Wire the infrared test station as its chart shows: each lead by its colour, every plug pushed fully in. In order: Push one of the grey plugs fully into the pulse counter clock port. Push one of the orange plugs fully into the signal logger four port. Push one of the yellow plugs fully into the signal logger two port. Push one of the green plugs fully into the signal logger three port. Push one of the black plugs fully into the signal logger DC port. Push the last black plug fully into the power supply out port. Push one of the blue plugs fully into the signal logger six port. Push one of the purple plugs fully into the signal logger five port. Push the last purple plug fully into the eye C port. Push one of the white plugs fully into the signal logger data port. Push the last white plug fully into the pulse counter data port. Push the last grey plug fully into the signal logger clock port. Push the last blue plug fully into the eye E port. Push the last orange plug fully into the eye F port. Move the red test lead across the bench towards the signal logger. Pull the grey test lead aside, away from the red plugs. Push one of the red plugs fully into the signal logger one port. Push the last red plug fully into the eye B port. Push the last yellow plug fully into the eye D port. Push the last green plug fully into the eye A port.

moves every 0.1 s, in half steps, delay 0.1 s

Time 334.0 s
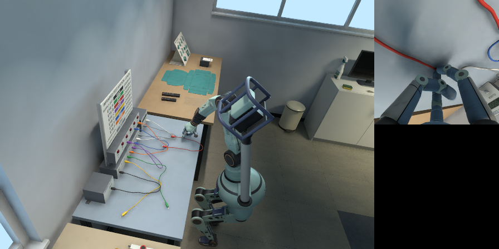C538 R521805606462593504408462509012t500527603i507504646m495504646e572685550

R537502495t500500502
R538502496
R538502496t500500502i495496498m501499500
R538502496i494495497
R534500496t500500499i493493496
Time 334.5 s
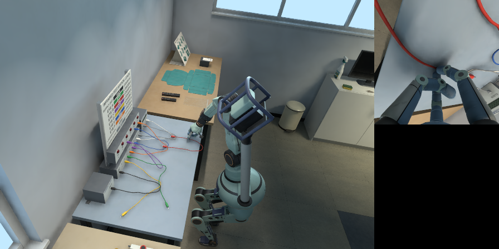C538 R532805605462593504408462509012t500526606i506504646m493504646e576684548

R524496496t500500497i497497497m503498498
R507486500t500500498i499499499
R494468501i500502500m503499498
R481452500m502500499
R460452500501498503500t500500501
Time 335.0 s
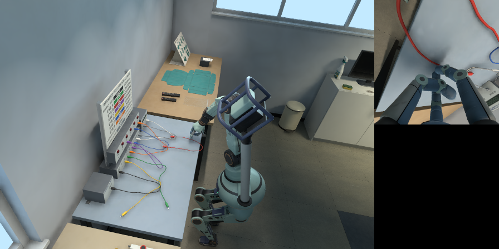C538 R535800605463593504408462509011t500526604i506502645m493503646e578682544

R441460503500496504500i499501500
R448482503500498504500t500500502
R467500500t500500502
R484506499
R494502501t500500498
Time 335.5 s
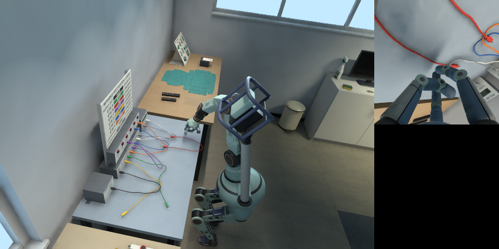C538 R524794605460592503409460508012t500526606i506502646m493504646e578682542

R499500502
hold
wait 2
Rt500500501i506505500m494504500
hold
Rt500500502m494504500
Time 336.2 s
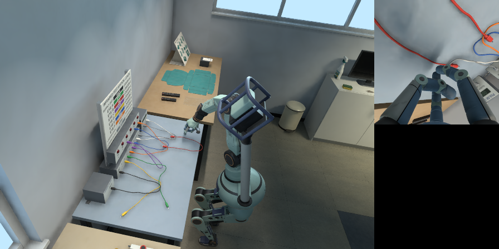C538 R523794605460592503409460508015t500527604i508504645m491505646e578682542

Rt500500502i507505500m493505500
Ri508505501m493505501
Rt500500498i508504501
hold
hold
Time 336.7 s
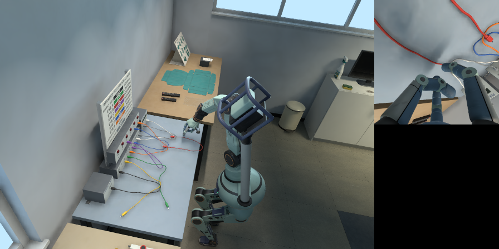C538 R523794605460592503409460508030t500527605i518511646m482511647e578682542

Rm499500500
hold
Rt500500501
hold
R497500498500496500500t500500502
R484496495501486498500t500500502
R469494492500476496500t500500503
R449496486502462494500
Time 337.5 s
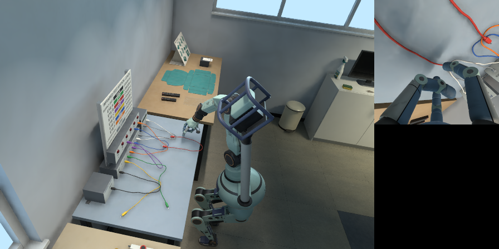C538 R522794604460592502408460503032t500527606i520511647m481511647e577682543

R434500481502452494500
R436504481500452496500
R444508483499458497500
R462510490499470497500
R478512493498482499500
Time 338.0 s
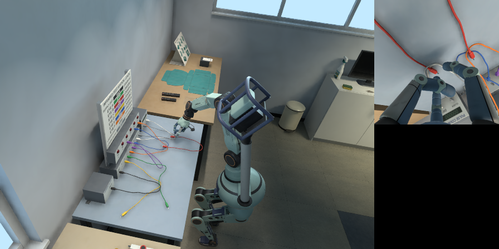C538 R507794600468594488412466467032t500527608i520511647m480511647e570686550

R492508497
R497502501
hold
R500500500
hold
hold
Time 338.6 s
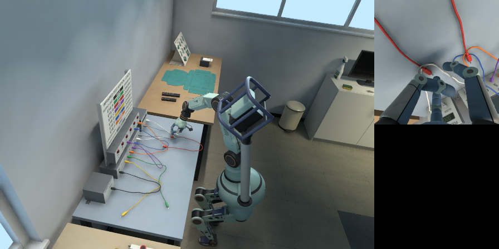C538 R504796599469594485415466460032t500527608i520511647m480511647e567688552

R505514503500486500500
R510530506500474500500
R506534506500482500500
R502528501
R501520498
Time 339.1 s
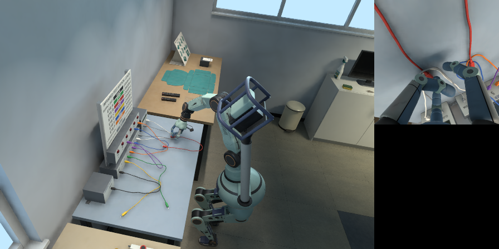C538 R505801600471594481420466450032t500527608i520511647m480511647e565690556

R500514500
R500508500
hold
hold
hold
